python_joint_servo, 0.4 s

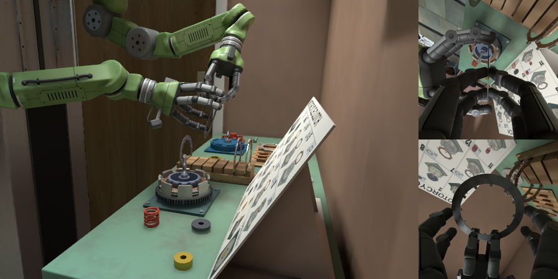R joints -45 -22 -2 121 135 35 83, 445 59 204, 85 43 -29, -52 64 -57, 108, tips 18 -61 147, 18 63 147, -18 62 147, -18 -62 147. L joints 2 -29 84 53 87 -137 -89, 451 76 231, -3 -55 -84, 85 43 -31, 0, tips 18 5 146, 18 -6 146, -18 -6 145, -18 5 145. Torso joints 793. Base. Camera 727 -634 306, -37 90 -23, 92 39 2
right.servo_j([-0.784, -0.382, -0.027, 2.109, 2.348, 0.611, 1.444])
right.gripper.move(0.108)
right.move_thumb(0.018, -0.061, 0.147)
right.move_index(0.018, 0.063, 0.147)
right.move_middle(-0.018, 0.062, 0.147)
right.move_ring(-0.018, -0.062, 0.147)
left.servo_j([0.042, -0.514, 1.464, 0.927, 1.515, -2.393, -1.545])
left.gripper.move(0.000)
left.move_thumb(0.018, 0.005, 0.146)
left.move_index(0.018, -0.006, 0.146)
left.move_middle(-0.018, -0.006, 0.145)
left.move_ring(-0.018, 0.005, 0.145)
torso.move(0.793)
base.move(0.000, 0.000, 0.000)

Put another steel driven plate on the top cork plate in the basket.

right.servo_j([-0.786, -0.382, -0.027, 2.109, 2.345, 0.613, 1.446])
right.gripper.move(0.089)
right.move_thumb(0.018, -0.057, 0.148)
right.move_index(0.018, 0.054, 0.148)
right.move_middle(-0.018, 0.054, 0.148)
right.move_ring(-0.018, -0.053, 0.148)
left.move_thumb(0.018, -0.013, 0.135)
left.move_index(0.018, 0.023, 0.127)
left.move_middle(-0.018, 0.023, 0.128)
left.move_ring(-0.018, -0.022, 0.128)
